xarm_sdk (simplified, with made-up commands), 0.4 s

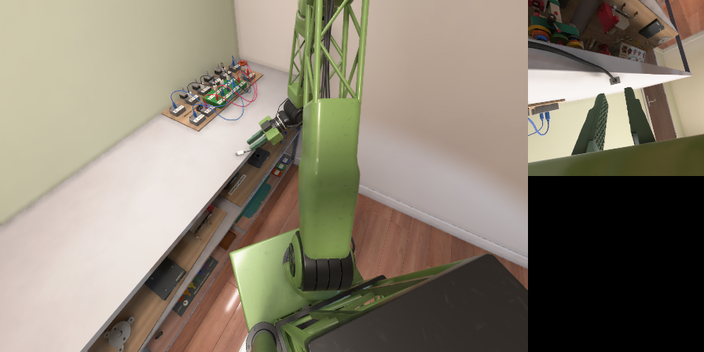R 561 40 33, -3 87 -50, -100 -3 0, 26. Base. Head -20 55. Camera 7 170 632, 53 -19 -82, -34 -94 0
arm.set_servo_cartesian([560.7, 39.7, 32.7, -179.7, 59.9, -88.0])
arm.set_gripper_position(215)
base.move(0.0, 0.0, 0.0)
head.move(-19.7, 55.4)

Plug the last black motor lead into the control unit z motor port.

arm.set_servo_cartesian([558.8, 75.9, 23.5, -179.8, 59.8, -87.9])
base.move(-0.1, 0.0, 0.0)
head.move(-19.6, 55.4)
